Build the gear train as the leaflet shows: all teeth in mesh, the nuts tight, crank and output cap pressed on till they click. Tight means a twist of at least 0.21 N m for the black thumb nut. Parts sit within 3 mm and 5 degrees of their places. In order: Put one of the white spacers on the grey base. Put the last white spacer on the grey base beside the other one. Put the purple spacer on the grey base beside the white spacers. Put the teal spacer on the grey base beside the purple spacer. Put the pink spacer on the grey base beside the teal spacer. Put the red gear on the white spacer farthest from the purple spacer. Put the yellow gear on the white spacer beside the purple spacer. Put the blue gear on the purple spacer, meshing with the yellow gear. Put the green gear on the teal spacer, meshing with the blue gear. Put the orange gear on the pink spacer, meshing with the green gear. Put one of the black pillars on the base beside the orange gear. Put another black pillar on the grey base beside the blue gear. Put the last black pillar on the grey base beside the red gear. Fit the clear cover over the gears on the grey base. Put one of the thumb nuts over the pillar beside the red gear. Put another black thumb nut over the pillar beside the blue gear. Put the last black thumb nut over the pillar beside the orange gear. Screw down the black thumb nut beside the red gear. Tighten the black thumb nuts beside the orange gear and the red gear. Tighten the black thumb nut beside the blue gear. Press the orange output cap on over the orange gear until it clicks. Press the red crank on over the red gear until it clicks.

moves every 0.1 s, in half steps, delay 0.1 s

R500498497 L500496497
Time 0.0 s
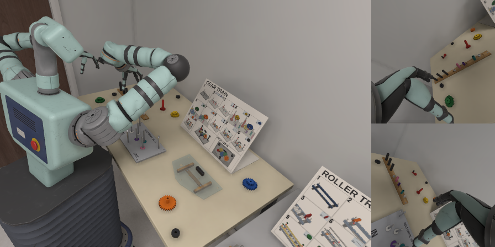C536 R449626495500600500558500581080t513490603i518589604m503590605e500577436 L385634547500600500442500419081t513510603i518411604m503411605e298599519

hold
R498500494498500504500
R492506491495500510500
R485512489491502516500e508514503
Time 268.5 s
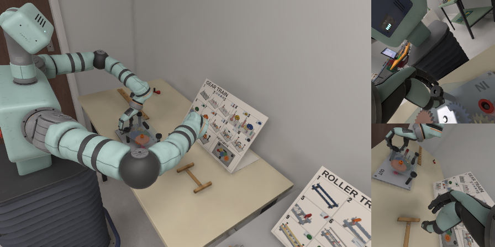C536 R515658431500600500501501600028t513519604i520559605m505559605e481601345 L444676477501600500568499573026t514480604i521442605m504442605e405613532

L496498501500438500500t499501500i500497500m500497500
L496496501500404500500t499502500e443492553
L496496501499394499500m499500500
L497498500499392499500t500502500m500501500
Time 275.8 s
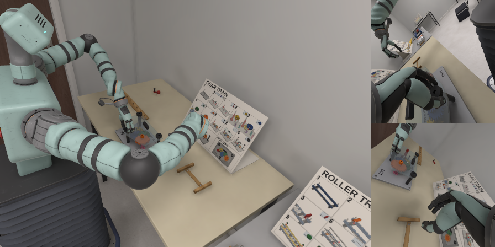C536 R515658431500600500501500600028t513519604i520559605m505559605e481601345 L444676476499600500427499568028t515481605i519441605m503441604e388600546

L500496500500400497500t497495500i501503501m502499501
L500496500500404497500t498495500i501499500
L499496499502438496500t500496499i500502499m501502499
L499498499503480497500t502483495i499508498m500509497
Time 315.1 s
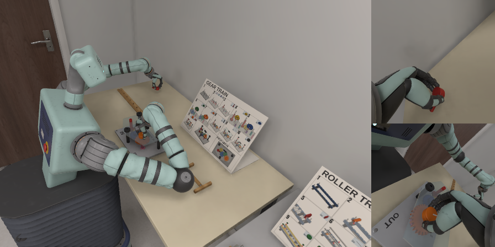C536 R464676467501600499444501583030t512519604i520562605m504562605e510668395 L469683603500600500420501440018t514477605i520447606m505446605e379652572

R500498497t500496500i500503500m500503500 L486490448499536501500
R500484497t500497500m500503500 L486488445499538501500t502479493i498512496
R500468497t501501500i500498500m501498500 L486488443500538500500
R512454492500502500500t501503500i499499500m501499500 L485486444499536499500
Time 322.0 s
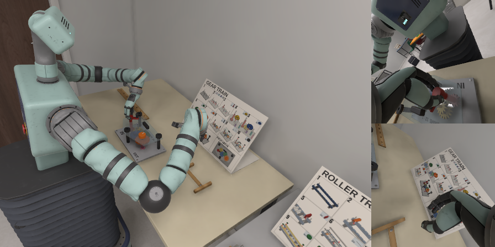C536 R526658439500600500544500590028t513519605i520559605m505560605e488640356 L445671498499600500524501597018t514477604i520447606m506446605e391641552

Re483486507 L497496500e487480479
Re483486507 Le488480481
R497496500e485488508 Le490484482
Re490490506 Le494486487
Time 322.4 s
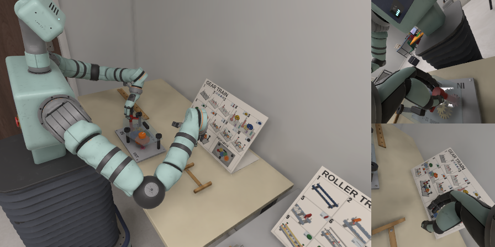C536 R526658439499600500544500590028t513519605i520559605m505560605e484637357 L445670497499600500524501597018t514477604i520447606m506446605e388637548

Re491490505 L499496501e495488488
R497494500 Le498490491
L497494500
Re498498504 Le499496496
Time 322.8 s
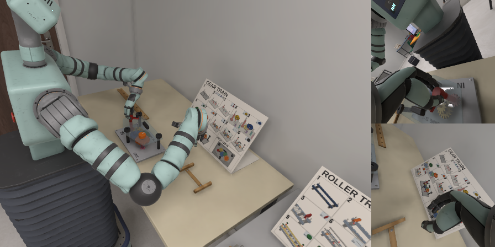C536 R526658439500600500544500590028t513519605i520559605m505560605e482635357 L445670497500600500524500597018t514477604i520447606m506446605e387635546

R499494501
hold
hold
R497494500
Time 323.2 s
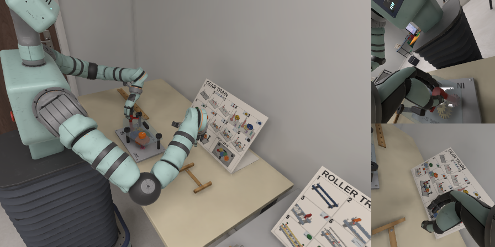C536 R526658439500600500544500590028t513519605i520559605m505560605e482635358 L445670498500600500524500597018t514477604i520447606m506446605e387635546

Lt501477492i499512496m499511495
L499496499500506500500
L497496500501532499500
L497496500501558499500
L499496499500568500500
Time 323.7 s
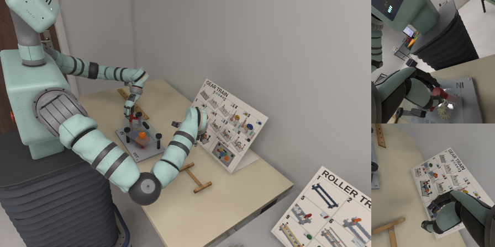C536 R526657439500600500544500590028t513519605i520559605m505560605e482634357 L445670498500600500540500591018t513477604i521448606m505446605e392632545

L499496499500568500500
L499496499500568500500t502478493i497510497
L497496500500568500500
L497496500501568499500e546458483
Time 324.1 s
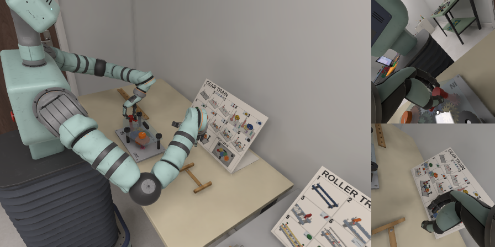C536 R526658439500600500544500590028t513519605i520559605m505560605e482634357 L445670497500600500581500558018t513477604i521448606m505446605e403625541

L497496500501560499500e542452487
L499496501501534501500
L499496501500510500500
Lt502479493m500510496
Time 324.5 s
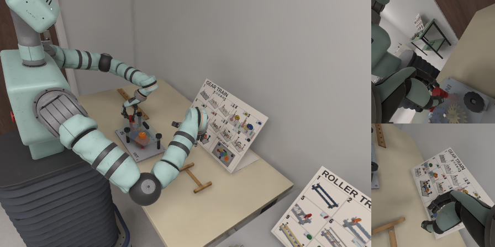C536 R526658439500600500544500590028t513519605i520559605m505560605e482634357 L445670497500600500597500526018t513477605i520447606m505446605e408619539

L496496501
Lt503480494
L496498501501496501500
L496498501503494503500
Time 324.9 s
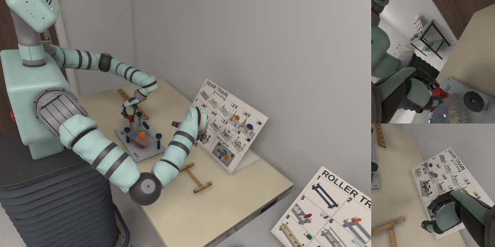C536 R526657439500600500544500590028t513519605i520559605m505560605e482634357 L445670498500600500596500526018t513477605i520447606m505446605e408619539

L496498504503494500500
L496500504503496500500
hold
L497500500
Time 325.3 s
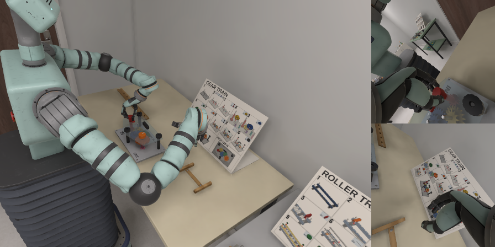C536 R526658439500600500544500590028t513519605i520559605m505560605e482634357 L444671498499600502595501530018t513478605i520447606m505446605e408619540

L497502500
L497506500
L499508501t501481494i499510497m500509496
L499508501
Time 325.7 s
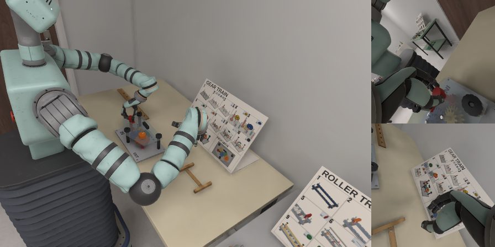C536 R526657439500600500544500590028t513519605i520559605m505560605e482634357 L444672498498600502595501530018t513478605i520447606m505446605e408620539

L496504501
hold
hold
L497502500
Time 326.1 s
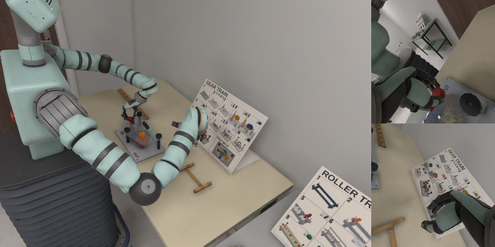C536 R526657439500600500544500590028t513519605i520559605m505560605e482634357 L444673498499600502595501530018t513477605i521448606m506446605e408621539

L497508500
L497510500
L499512501
L497510503t503480494
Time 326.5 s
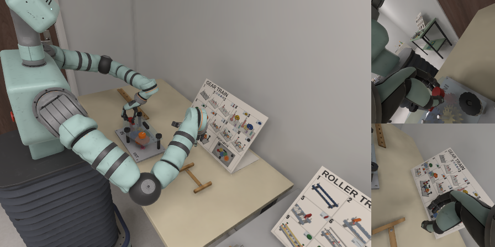C536 R526657439500600500544500590028t513519605i520559605m505560605e482634357 L444675498499600502595501530018t513478605i521448606m506446605e408622539

L497510503t503478492i497510496m499510496
Lt503476491i497511496m499511496
Lt503475491
L497508503i497512496
